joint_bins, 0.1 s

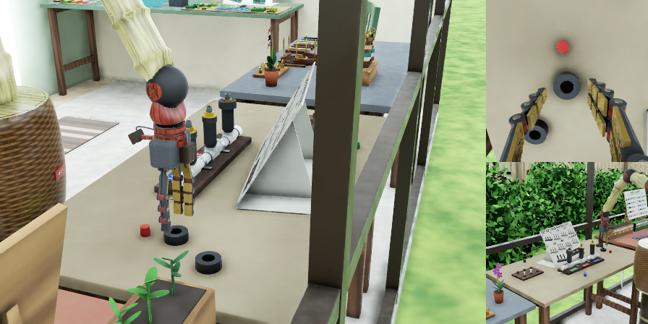R joints 26 28 37 82 0 33 -11, 555 -260 61, 0 0 -100, 27 96 0, 68. Torso joints 278. Base. Camera 797 -1336 633, -8 92 -38, 100 9 -1

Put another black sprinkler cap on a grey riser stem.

128 129 129 127 128 127 128 131 128 128 128 128
